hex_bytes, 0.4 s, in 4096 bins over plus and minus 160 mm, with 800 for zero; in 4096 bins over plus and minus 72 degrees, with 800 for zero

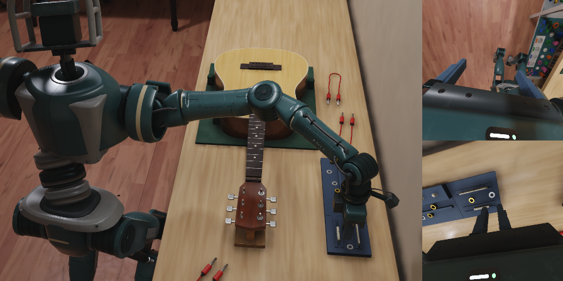R 314 1045 878, -1 100 -1, -10 -1 -100, 21. L -590 775 1560, 0 100 0, 96 0 -28, 110. Base. Camera 1119, -2 65 76, 100 2 0

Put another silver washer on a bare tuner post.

8917FA8998027FF80FD01800800800800800800000800800800
